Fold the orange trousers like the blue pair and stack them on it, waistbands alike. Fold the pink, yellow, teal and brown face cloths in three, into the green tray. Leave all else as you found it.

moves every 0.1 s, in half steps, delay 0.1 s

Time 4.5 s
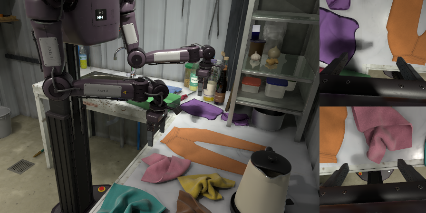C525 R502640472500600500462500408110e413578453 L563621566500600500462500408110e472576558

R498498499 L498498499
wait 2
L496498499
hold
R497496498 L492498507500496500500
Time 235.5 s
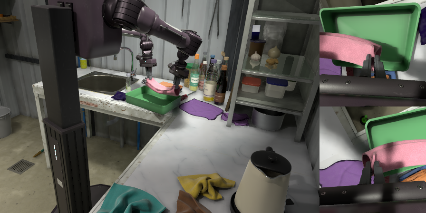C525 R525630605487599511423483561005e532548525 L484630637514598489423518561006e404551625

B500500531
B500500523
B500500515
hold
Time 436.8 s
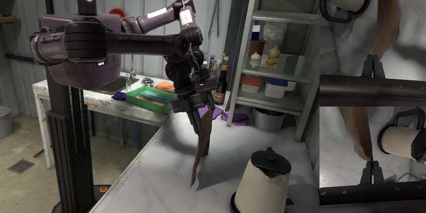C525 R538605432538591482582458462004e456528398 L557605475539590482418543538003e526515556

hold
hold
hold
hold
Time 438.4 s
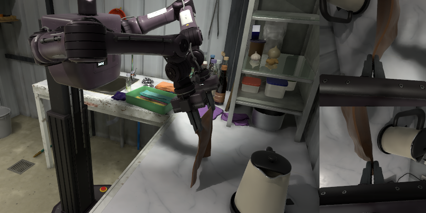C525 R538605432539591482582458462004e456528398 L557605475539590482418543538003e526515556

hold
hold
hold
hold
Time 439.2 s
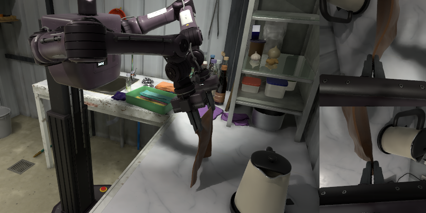C525 R538605432539591482582458462004e456528398 L557605475539590482418543538003e526515556

R469542514 L469542514
R453536522e495508494 L452538523
R440520529e493482499 L440520529
R433512531e491482498 L433514531
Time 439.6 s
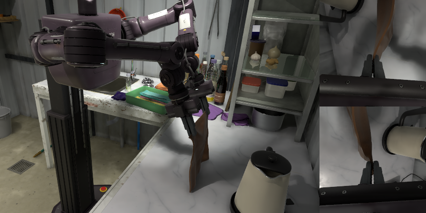C525 R530612436539590482582457462004e455529396 L550612478539590482418543538003e527518558

R433514531 L434514530
R440526525500502503500 L441524528502500504500
R447538522504500505500 L447536522
R452546523504500508500 L450546522502500507500
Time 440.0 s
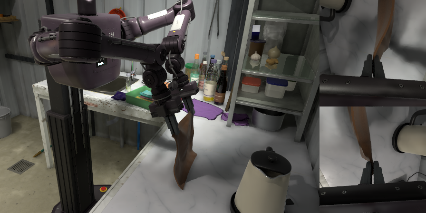C525 R516617442538591482583458462004e454530395 L536617484538591483417541538003e528520559

R449552524505500509500 L449552524505502509500
R448554525505500509500 L448554525507502511500
R445554526504500511500e512526504 L446554524504500511500e508526486
R445554526506500512500e514524508 L446554524504500511500
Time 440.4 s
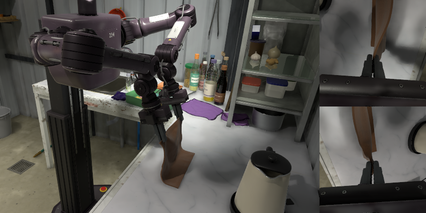C525 R506629447531594486585466461004e456536396 L525629489531594486415534540003e530526556

R449554524506500512500 L448554525506500512500
R449554524506500512500 L448556525507500513500
R449554524506500512500 L449554524506500512500
R456546521504500511500 L456546521504500511500
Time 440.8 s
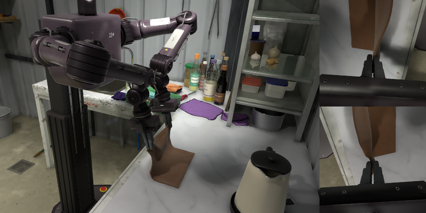C525 R494641452523597490588475460004e458543397 L514641495522597490412525541003e531534553

R463540519505500509500 L461540518504500511500
R465538516505500509500e495538496 L465538516504500508500e503522490
R467536513504500508500 L469534514504500508500
R481520508 L479520507
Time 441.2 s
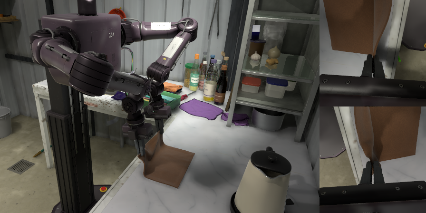C525 R486651456515599493590483459004e458551397 L505651499516599493410517541003e532540551

R492504504
hold
L499498502
hold
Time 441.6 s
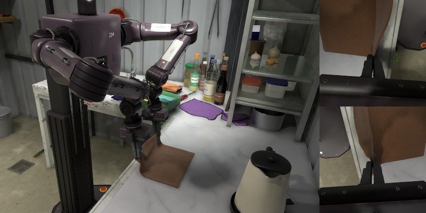C525 R484652457515599493590484459004e458552397 L504652499514599494410516541003e532541550

R500500500
hold
R503500500502500504500 L503500500500500503500
R511500493505498509500 L510500497504498508500
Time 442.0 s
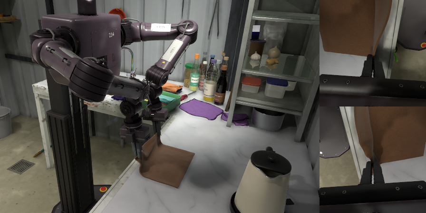C525 R485653457514599494590485459004e458552397 L504653499514599494410515541003e532541551

R519500489507494513500 L514500495507494513500
R520500487506494515500 L516502492506494515500
R520502487506496515500 L518504493506496515500
R521506489506498515500 L519506495505498516500
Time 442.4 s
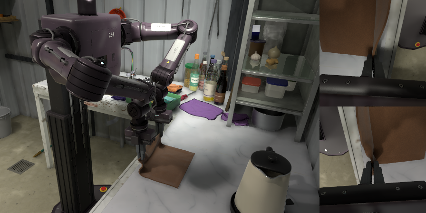C525 R489653454504600498592495462004e457551396 L508653498504600498408505539003e532541552

R521508489508500516500 L521508493507498518500
R521510489508500516500 L519510492508500516500
R520512490507500518500 L518512493508500516500
R517516491507500518500 L518514493508500516500
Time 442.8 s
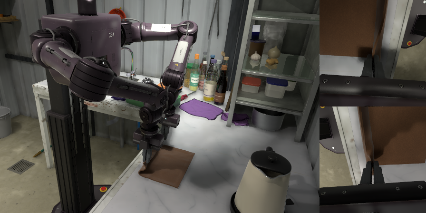C525 R494655451492600504592509462004e460552399 L512655496492600504408491538003e532543551

R516516492506500515500 L518516493507500518500
R516516492506500515500 L516518492505500516500
R513520493506500515500 L515518494506500515500
R512522494505500514500 L514520495506500512500
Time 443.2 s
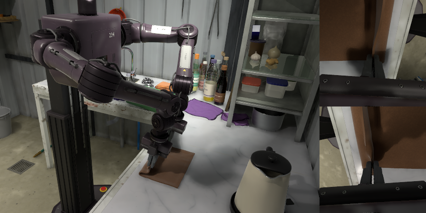C525 R499659450479597509590522463004e464555403 L517659494479597508410477537003e532546547

R512522494504500511500 L511524496505500509500
R509522495504500511500 L510524497504500508500
R505518496504500508500 L507518498504500508500
R503508500
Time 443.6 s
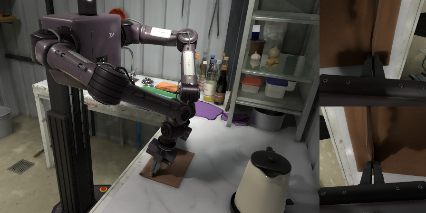C525 R501665448471595512588532464004e467559409 L519665493471595512412469536003e531551542

hold
L497498500
hold
R497498500500500500516 L497500500500500500517
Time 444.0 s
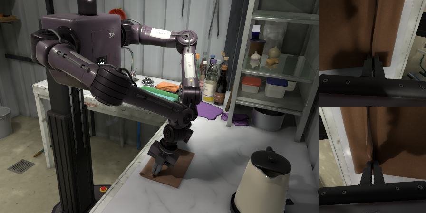C525 R502665448470595513588532464004e468559409 L520665493470595513412468536003e531551541

hold
hold
hold
hold
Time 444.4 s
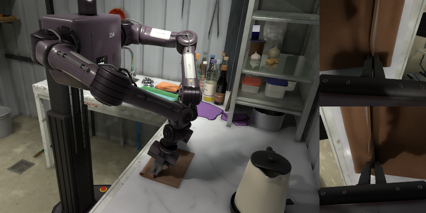C525 R502665448470595513588532464020e467559409 L520665493470595513412468536010e531551541

hold
hold
hold
R515498494494500488500 L515498494494500488500
R530498488490500477500 L530496488488500476500
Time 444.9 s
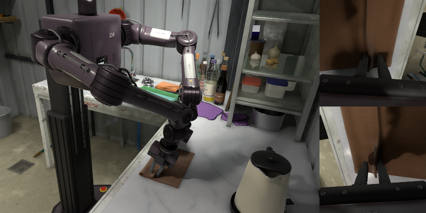C525 R502665448471595512588531464020e467559408 L520665493471595512412469536020e531550542

R528496486490500477500e491484488 L529494489490500474500
R523496490492500478500e493486489 L525496491492500478500
R523498490492500478500 L523498490492500481500
R523498490492500481500 L523498490493500482500
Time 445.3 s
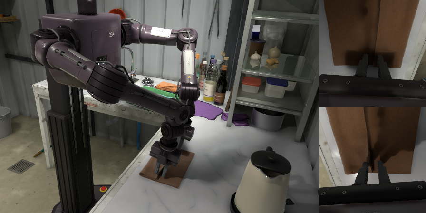C525 R508665445489599505592512462020e465556405 L527665490489599505408488538020e532548545

R527490488494500488500 L527490491494500488500
R531484486498500493500 L531484489498500493500
R534482486498500496500 L534482486498500496500
R531482489498500496500 L529484485498500496500
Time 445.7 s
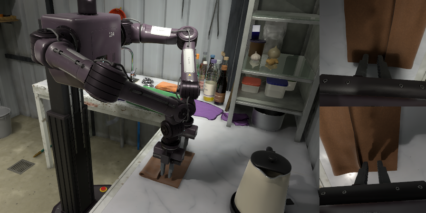C525 R515663442497600501592503462020e466554405 L533663488497600502408496538020e532546545

R518488493 L519488492
hold
hold
hold
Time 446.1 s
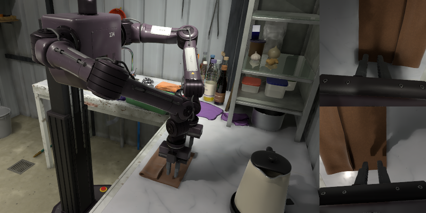C525 R519661441498600501593502462020e466554406 L537661486498600501408498538020e532546544

R507504498500500503518 L505506496500500503518
R516510495504500505500 L515512491502500507500
R519514495504500508500 L519512489502500507500
R519512492502500507500 L517510488504500505500
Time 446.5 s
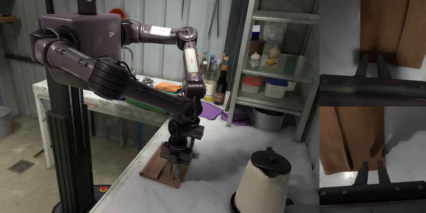C525 R521663440495600502592505462020e469555410 L539663485495600502408495538023e531548541

R518510493502500507500 L514510488504500505500
R515508494504500505500 L514510488502500507500
R507504498
R501500498
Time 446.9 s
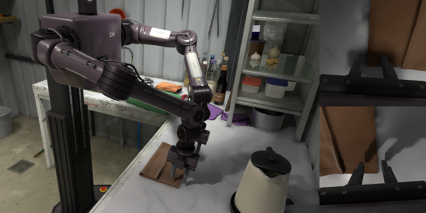C525 R526665439491599504592510462038e472558414 L543665482490599504408489538038e530551536

L497498500
hold
R497500500
R497506500 L499504502
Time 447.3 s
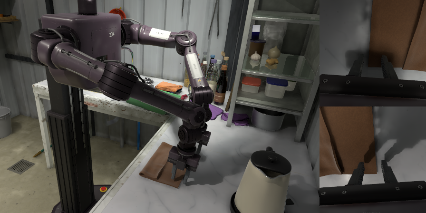C525 R526665439491599504592510462038e472558414 L543665482490599504408489538038e530551536

R497510500 L499512502
R499512502 L497514500
R496512502 L497512500
R496508502
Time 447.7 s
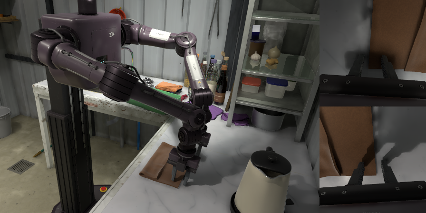C525 R526668439491599504592510462038e472559416 L543668482490599504408489538038e529553535

hold
L499502502
hold
R497502500499500502497 L497502500500500500497
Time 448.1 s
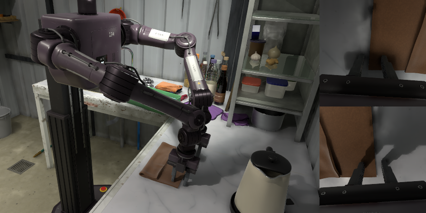C525 R526668439491600504592510462037e472560416 L543668482490599504408490538038e529553535

hold
L496502502
L496502502502500501497
R494502501
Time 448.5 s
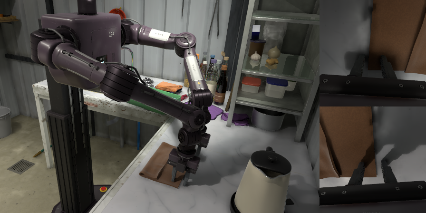C525 R526668439491599504592510462034e472560416 L543668482491599504408490538033e529553535

R494502501502500501497 L496502502500500500497
hold
R494502501500500500497 L496500502500500500497
hold
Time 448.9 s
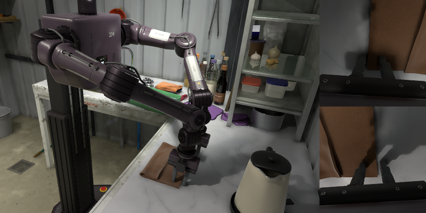C525 R526668439491599504592510462028e472560416 L543668482491600504408490538027e529553535

R496500499500500500497 L499500502502500501497
hold
R497500500500500500497 L499500502500500500497
hold
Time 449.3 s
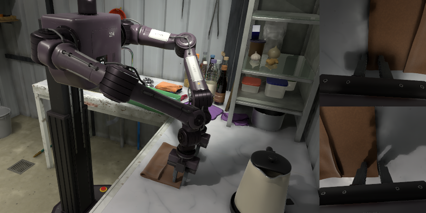C525 R526668439491599504592510462023e472560416 L543668482490599504408489538021e529553535

R497500500500500500497 L499500502500500500497
hold
R497500500500500500497 L499500502498500499497
hold
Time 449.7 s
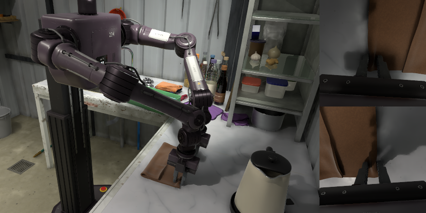C525 R525668439490599504592510462017e472560416 L543668482490599504408489538016e529553535

R497500500500500500497 L500500500500500500497
hold
R498500499500500500497 L499500502501500498497
hold
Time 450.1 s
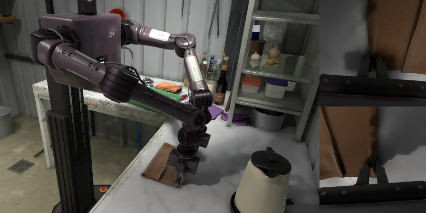C525 R525668439490599504592511462011e472560416 L543668482490599504408489538010e529553535

R500500500500500500497 L499500502500500500497
hold
R497502500498500499497
hold
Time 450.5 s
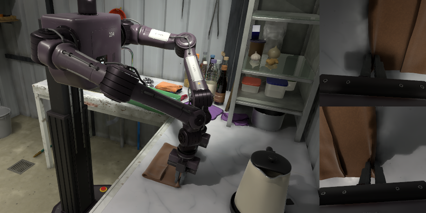C525 R526668439490599504592511463005e472560416 L543668482490599504408489538006e529553535

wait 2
L497502500
R494500501500500500507 L496500502
L496500502
R493500502 L496500502
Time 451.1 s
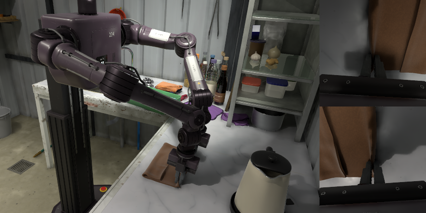C525 R525668439490599504592510463005e472560416 L543668482490599504408489538006e529553535

R493500502 L493500502
R493500502 L493500502
R493500502 L493500502
R492500501 L495500504
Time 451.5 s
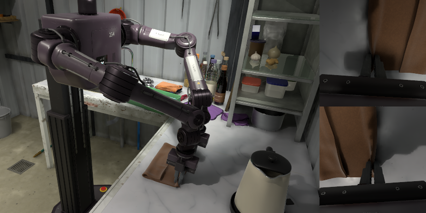C525 R525668439490599504592510462005e472559415 L542668482490599504408489538006e529553536

L495500504
R494500501 L495500504
R494500501 L495500504
R493500502 L493500502
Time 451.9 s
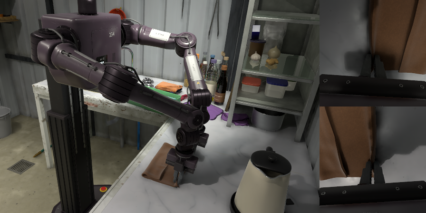C525 R524668440490599504592511462005e471559415 L541668483490599504408489538006e530553536

hold
R493500502 L495500504
L493500502
R493498502
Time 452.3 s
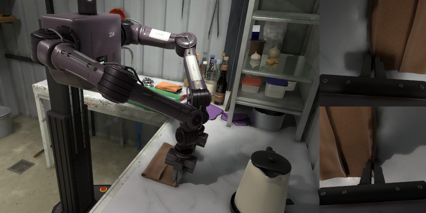C525 R523668440490599504592510462005e471559414 L541668483490599504408489538006e530552537

L493498502
R494500501
hold
L499500502
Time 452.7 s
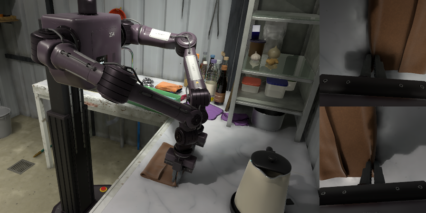C525 R523668440490599504592511462005e471559414 L540668483490599504408489538006e530552537

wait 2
R493482502498500496500 L495482504498500496500
R490468503498500493500e493476479 L492468504496500492500
R489466504497500490500 L489466504497500490497
R485470506496500492500 L485472506497500490500
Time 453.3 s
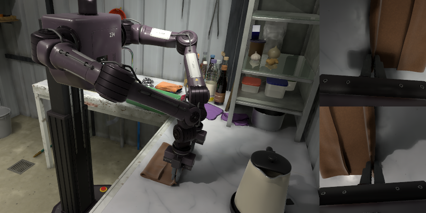C525 R522664440494600503592507462005e468555409 L539664484494600502408493538006e531549541

R485474506496500492500 L486474505496500492500
R485476506496500492500 L485476506496500492507
R484478508496500489500 L484478508496500489500
R479480507496500489500 L480480510496500489507
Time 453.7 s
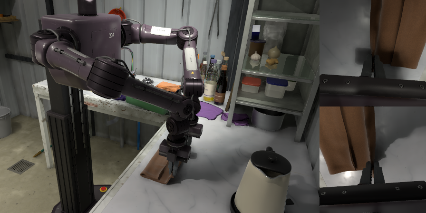C525 R519658442501600500593499462005e465552404 L536659485501600500408501538004e532545546

R477482507494500488500 L475480509494500488500
R477482510495500486500 L475482509495500486500
R474488510495500486500 L474488510495500486507
R471494511494500488500 L474492510494500488500
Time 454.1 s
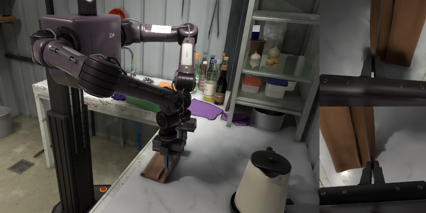C525 R514655444510599496592489462005e461550400 L531655487510599496408511538005e532543550

R471496511494500488500 L473496512494500488500
R471496511494500488500 L472498514495500486500e500498500
R469502514495500486500 L467504513495500486500e499502494
R466510514494500485500 L465510513495500486500e500510490
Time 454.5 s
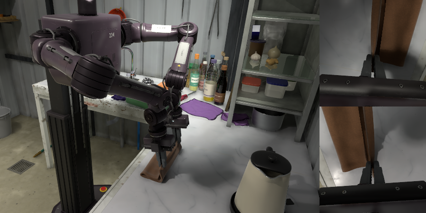C525 R508654446520598492590478463005e458550397 L525654489520598492410522537005e532543551

R465514513494500485500 L465512513494500485500e500516490
R466514514494500485500 L466514514494500485500
R469518514494500488500 L469518514493500487500e497532498
R470524512494500488500 L470524512494500488500e499546502
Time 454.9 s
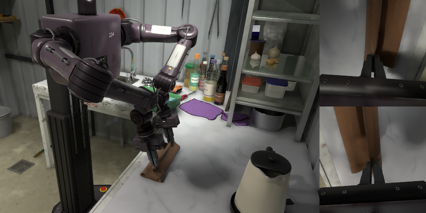C525 R501657449531594488587467464005e458554397 L518657492530594488413533536005e532548550

R473526512495500486500 L473526512495500486500e499546494
R474524510494500488500 L474524510495500486500
R484512505496500492500 L482514507
R493504502
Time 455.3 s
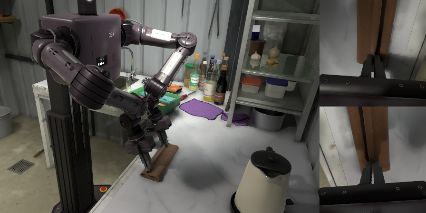C525 R495663451539591484584458466005e458558398 L512663494539591484416542534005e531556548

hold
hold
R499498502
hold
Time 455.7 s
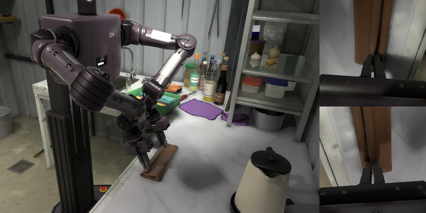C525 R495663451539591484584458465005e458559398 L512663494539591484416542534005e531556548

R497498500500500500515 L499498502500500500515
hold
hold
hold
hold
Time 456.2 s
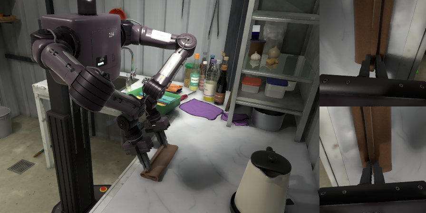C525 R495663451539591484584458465016e458558398 L512663495539591484416542534020e531556548

hold
hold
hold
R495498504504500508500e503490500 L493498502504500508500
R488498506507500518500 L488498503507500518500
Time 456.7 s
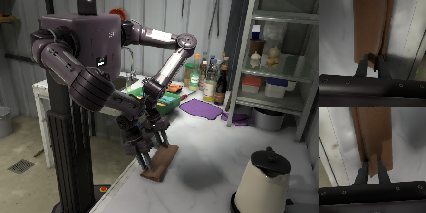C525 R494663451537592485585460465020e458558398 L512663495536592485415539535020e531555548

R487498507508500522500 L486498505507500521500
R485498506508500522500 L485498509510500520500
R482498507508500519500 L481498508510500520500
R478500508508500519500 L478500508508500519500
